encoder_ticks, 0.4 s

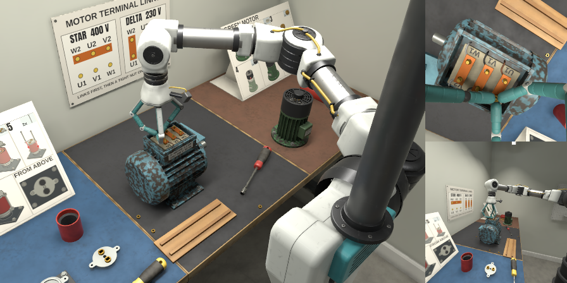R joints 101 28 -95 77 -83 91 138, 600 -72 187, 0 0 -100, -2 100 0, 5, tips 0 -8 166, 8 5 167, -8 4 168. Torso joints 333. Base. Camera -134 443 947, 54 -54 -65, -67 -74 5
3201,2372,971,2926,1104,3084,3613,5,0,-8,166,8,5,167,-8,4,168,333,0,0,2048

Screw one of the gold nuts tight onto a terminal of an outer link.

3192,2373,992,2925,1095,3097,2949,10,0,-11,166,10,6,167,-9,6,167,332,0,0,2048
